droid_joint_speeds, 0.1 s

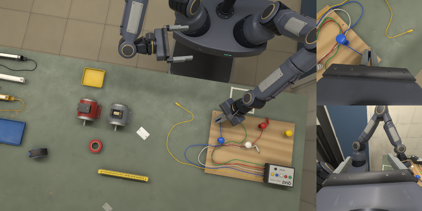R joints 26 9 5 113 47 107 47, 290 -158 1152, -30 95 -7, 95 31 5, 110. L joints -11 38 -3 110 17 10 123, 515 61 879, 37 -39 -84, -72 -69 0, 6. Torso joints 496. Base. Camera 674 -182 2056, -14 -4 -99, -21 98 -1

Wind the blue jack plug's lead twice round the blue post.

[0.00, 0.00, 0.00, 0.00, 0.00, -0.01, 0.01, 0.00, -0.28, 0.35, -0.03, -0.41, 0.10, 0.04, 0.14, 1.00, 0.000, 0.000, 0.000, 0.00]
